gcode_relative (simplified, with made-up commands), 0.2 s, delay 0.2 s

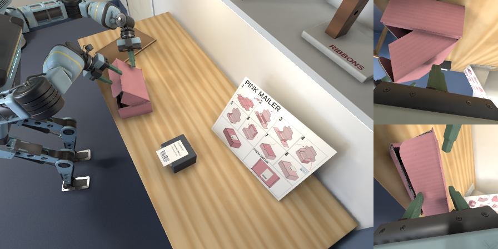R 528 -15 938, 62 7 -78, 78 8 62, 61. L 612 88 906, 2 -81 -58, 100 2 0, 0. Base. Camera 712 -805 1694, 10 53 -84, 98 -19 0

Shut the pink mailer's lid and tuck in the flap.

T1 G91 G1 X0.0 Y0.0 Z0.0 A0.0 B0.0 C0.0 S60.9
T2 G91 G1 X10.3 Y0.5 Z-4.0 A0.0 B0.0 C1.7 S0.0
